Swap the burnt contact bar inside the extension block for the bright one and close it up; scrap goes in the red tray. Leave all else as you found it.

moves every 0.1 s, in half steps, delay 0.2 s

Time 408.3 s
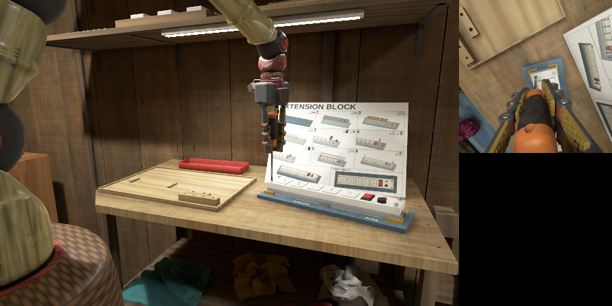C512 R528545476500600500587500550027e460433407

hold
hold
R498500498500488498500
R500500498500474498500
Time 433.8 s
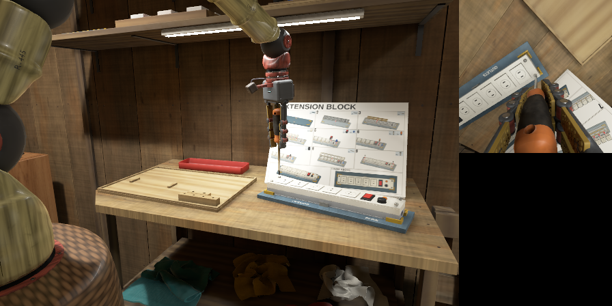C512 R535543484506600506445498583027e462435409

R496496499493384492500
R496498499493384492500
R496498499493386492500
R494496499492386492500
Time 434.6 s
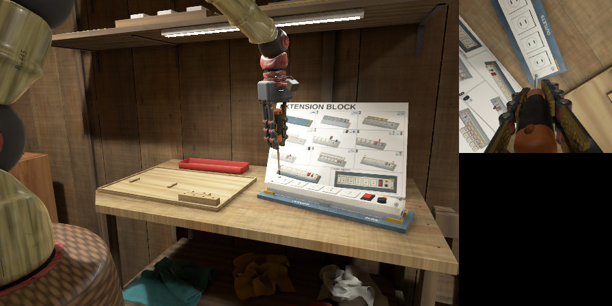C512 R533543485506600506427508433027e461435409

R499496496495432497500
R498496498498476500500
R498496498
hold
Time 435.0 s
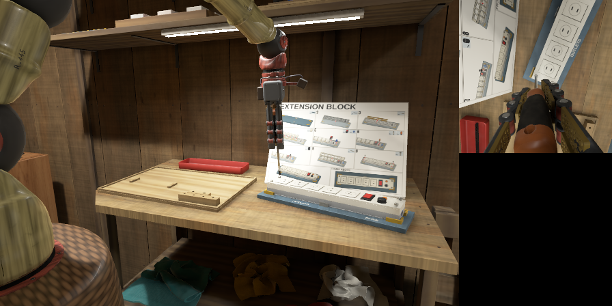C512 R533543484506600505478507403027e461434409

hold
hold
R500506498500498500500
R502512500502506500500
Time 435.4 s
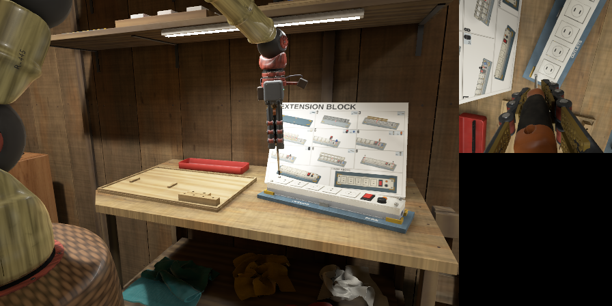C512 R532543484506600505480506402027e461434409

R502510500503548503500
R504502501507592506500
R504502501507612506500
R504502501509616506500
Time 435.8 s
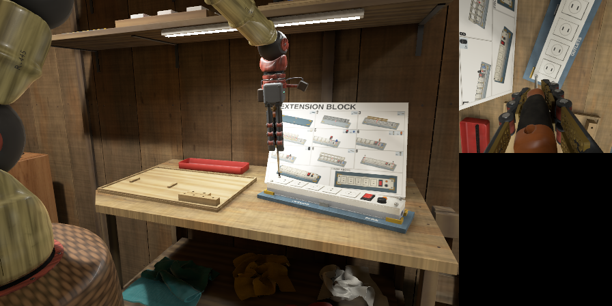C512 R533544484505600506457507410027e462435410

R504502499509616506500
R505502497509616506500
R505502497509616506500
R505502497509616506500
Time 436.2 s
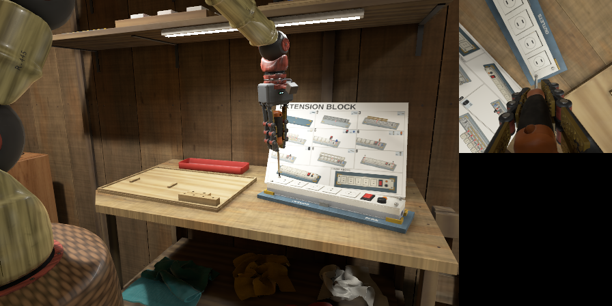C512 R534544485505600506404507474027e462436410

R505502495509618506500
R503502495509618506500
R501502494509616506500
R501502494509616506500
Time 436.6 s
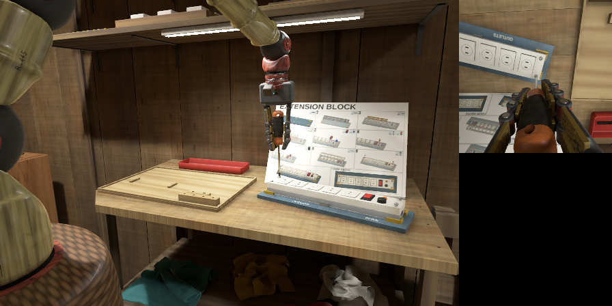C512 R535544484505600506412502548027e463436410

R499502494509616506500
R499502494509616506500
R497502493509618506500
R497502493509618506500
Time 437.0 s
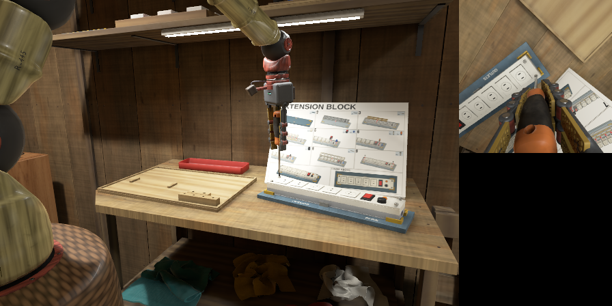C512 R535544483506600506490495599027e462436409

R495502495509616504500
R495502497509616504500
R495502497509616506500
R496502499509616506500
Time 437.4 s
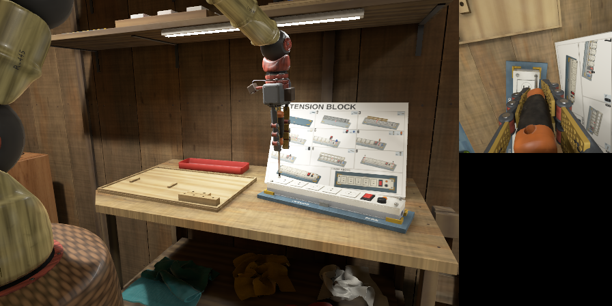C512 R534545482506600506562492578027e462435409

R496502499509618506500
R496500501509608504500
R498492500506564501500
R498486498502510498500
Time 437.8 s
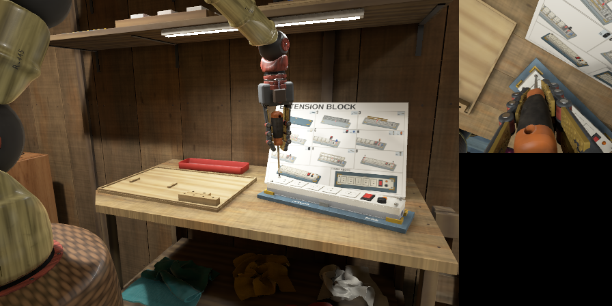C512 R533545482506600505600495492027e461435409

R503484497499452496500
R503486495495408493500
R501494494493390492500
R503496497493386492500
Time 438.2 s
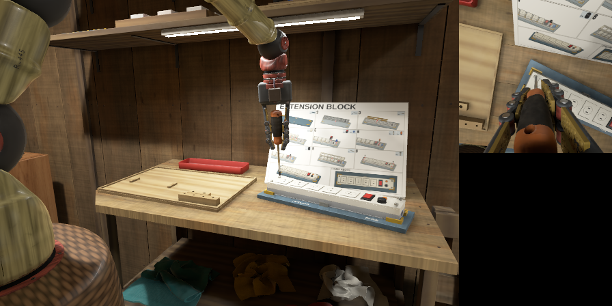C512 R533543482507600506600493500027e461434408

R504496499492386492500
R504496501492386492500
R504498501491386494500
R504496501493386494500
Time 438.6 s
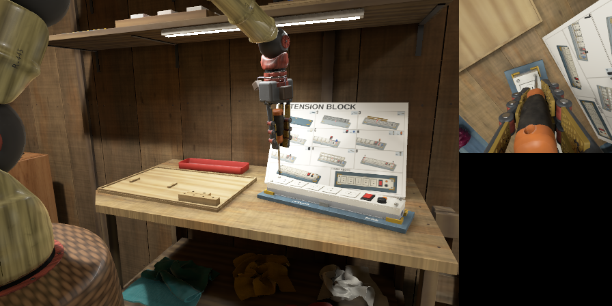C512 R534543482507600506565491576027e461434408

R502496502493386492500
R500494502493386492500
R498496502492386492500
R499496504493386492500
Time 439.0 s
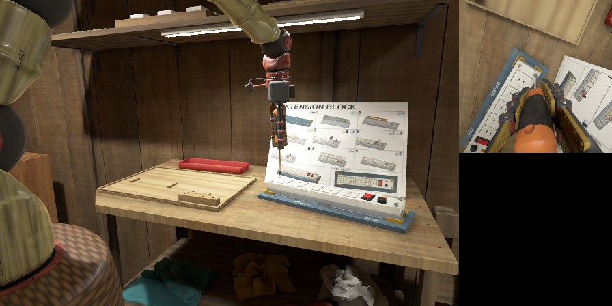C512 R535543483506600507485494599027e462435408

R497498503493386492500
R498496502493384492500
R496496499492384492500
R494496499492386492500
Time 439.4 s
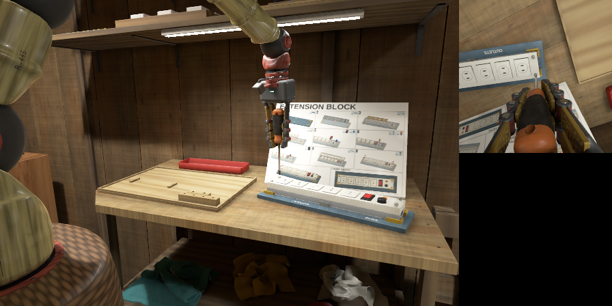C512 R535543484506600507415501553027e462435409

R494496501493386492500
R494496499493386492500
R495498497492386492500
R495498497492386492500
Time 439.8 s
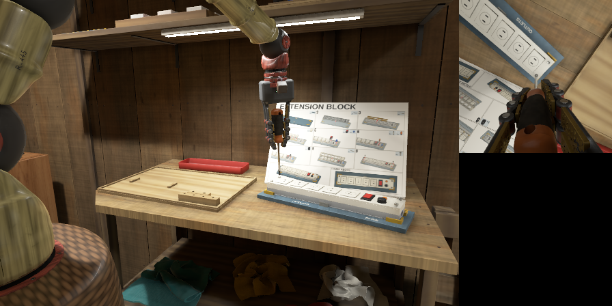C512 R534543485506600506402507480027e462435409

R495496495493386492500
R495496493493394494500
R497496495497432497500
hold
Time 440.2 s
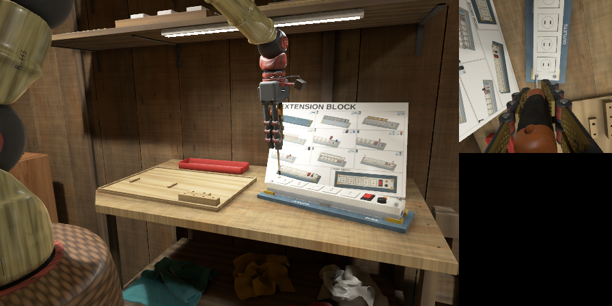C512 R533543484506600506461508408027e461434409

R500496498500496500500
hold
hold
R498504498
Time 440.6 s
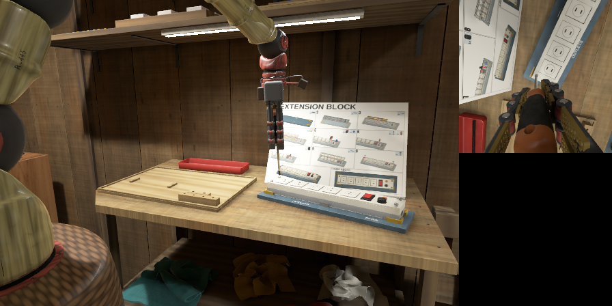C512 R533543484505600506480507402027e461435409

R500512498500508500500
R500510498503544503500
R502500500505584503500
R504500501507602506500
R504500501507606506500
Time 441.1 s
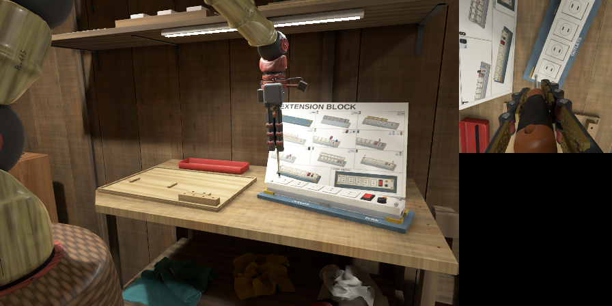C512 R533545484505600506459507409027e461435410

R504500499509606506500
R505500497509606506500
R505500497509606506500
R505502497509608506500
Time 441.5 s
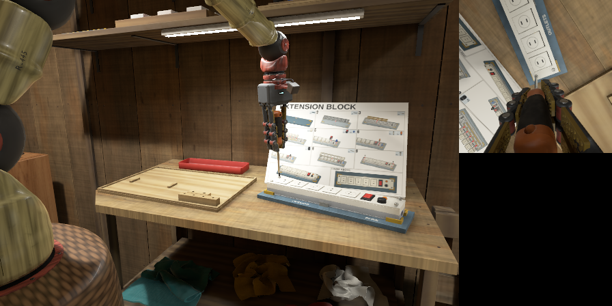C512 R534545485506600506406507465027e462436410

R505502497509608506500
R505502495509606506500
R503502495507606506500
R503502495507606506500
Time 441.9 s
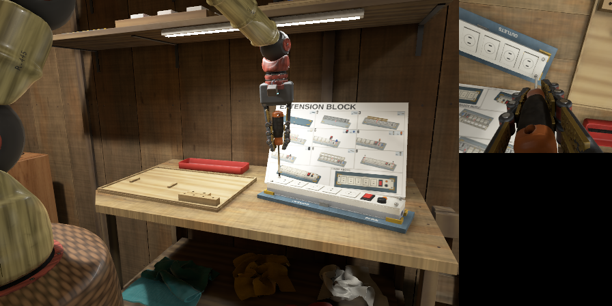C512 R535545484505600506410502543027e463436410

R501502494507606506500
R501502494509608506500
R499502494509608504500
R497502493509606504500
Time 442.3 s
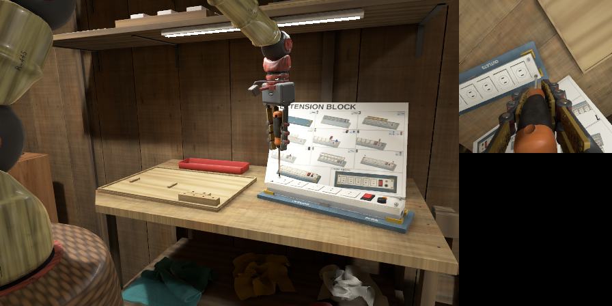C512 R535545484505600506468496595027e463436409

R497502493509606504500
R497502495509606506500
R497502495507606506500
R497502497507608506500
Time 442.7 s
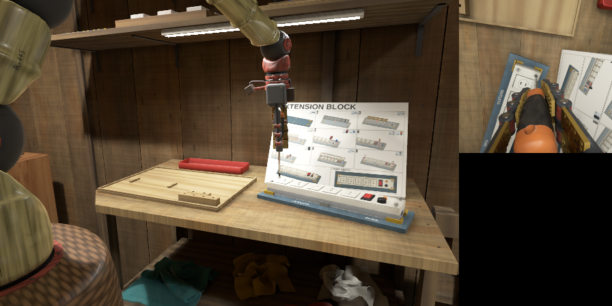C512 R535545482506600506545492589027e462435409

R497502497509608506500
R497502497509606504500
R496502499507606504500
R496502501507600504500
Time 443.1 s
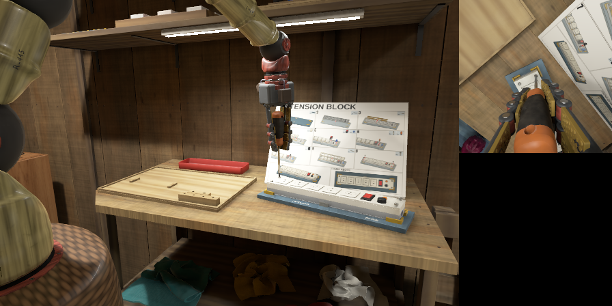C512 R534545482506600506595493529027e462435408

R498502500505564503500
hold
hold
hold
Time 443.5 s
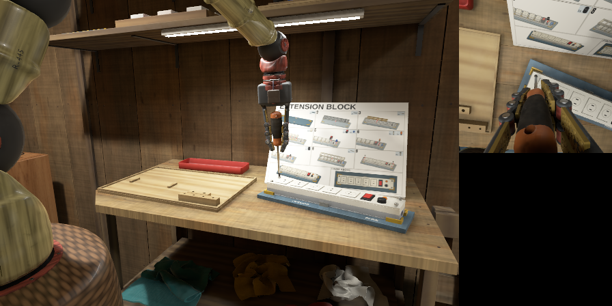C512 R533545482506600506596496473027e461435409

R500502500502538500500
R498502500504570501500
R498502500504552501500
R500502498502520498500
